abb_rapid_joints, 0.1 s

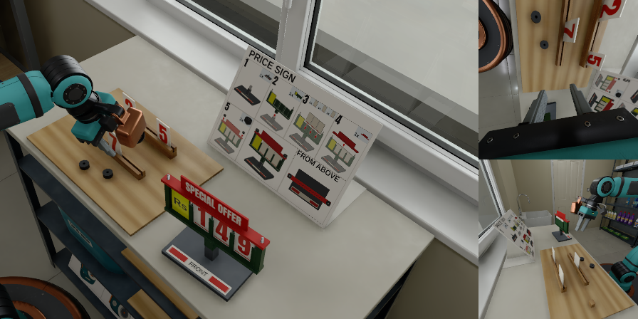R joints 14 -25 113 -1 71 60, 461 -98 1058, 35 -9 -93, 90 31 31, 45. Camera -49 -855 1954, 54 42 -73, 66 -75 6
MoveAbsJ [13.5,-25.5,112.8,-0.6,71.5,59.6], vmax, fine, tool0;
g_MoveTo 44.6;

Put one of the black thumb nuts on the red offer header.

MoveAbsJ [5.9,-24.9,115.3,0.2,74.9,64.4], vmax, fine, tool0;
